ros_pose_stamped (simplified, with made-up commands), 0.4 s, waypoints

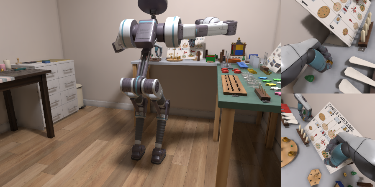R 813 -269 965, 0 0 -100, 86 50 0, 25, tips 21 35 153, 34 81 154, 9 81 154. L 925 147 835, 3 -3 -100, -77 63 -5, 8, tips 20 -42 153, 35 -70 156, 9 -71 154. Base. Camera -1533 -490 1032, 91 33 -26, 33 -94 -2
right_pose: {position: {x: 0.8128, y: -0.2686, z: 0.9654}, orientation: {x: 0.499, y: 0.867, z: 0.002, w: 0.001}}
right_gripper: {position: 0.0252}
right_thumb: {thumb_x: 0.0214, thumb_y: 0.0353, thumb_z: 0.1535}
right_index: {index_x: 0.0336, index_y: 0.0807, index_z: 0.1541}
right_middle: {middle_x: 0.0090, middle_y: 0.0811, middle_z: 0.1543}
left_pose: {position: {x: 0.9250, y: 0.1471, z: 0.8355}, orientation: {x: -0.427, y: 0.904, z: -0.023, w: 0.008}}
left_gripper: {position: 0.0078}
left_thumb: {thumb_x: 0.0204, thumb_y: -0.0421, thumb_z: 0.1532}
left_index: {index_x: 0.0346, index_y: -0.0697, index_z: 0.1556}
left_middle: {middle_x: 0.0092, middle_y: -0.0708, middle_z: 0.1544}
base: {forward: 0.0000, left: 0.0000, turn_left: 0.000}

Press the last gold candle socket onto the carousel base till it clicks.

right_pose: {position: {x: 0.8128, y: -0.2686, z: 0.9655}, orientation: {x: 0.499, y: 0.867, z: 0.002, w: 0.001}}
right_gripper: {position: 0.0256}
right_thumb: {thumb_x: 0.0207, thumb_y: 0.0345, thumb_z: 0.1535}
right_index: {index_x: 0.0336, index_y: 0.0804, index_z: 0.1541}
right_middle: {middle_x: 0.0090, middle_y: 0.0815, middle_z: 0.1544}
left_pose: {position: {x: 0.9257, y: 0.1465, z: 0.8579}, orientation: {x: -0.427, y: 0.904, z: -0.023, w: 0.008}}
left_gripper: {position: 0.0000}
left_thumb: {thumb_x: 0.0225, thumb_y: -0.0528, thumb_z: 0.1506}
left_index: {index_x: 0.0325, index_y: -0.0629, index_z: 0.1524}
left_middle: {middle_x: 0.0092, middle_y: -0.0672, middle_z: 0.1530}
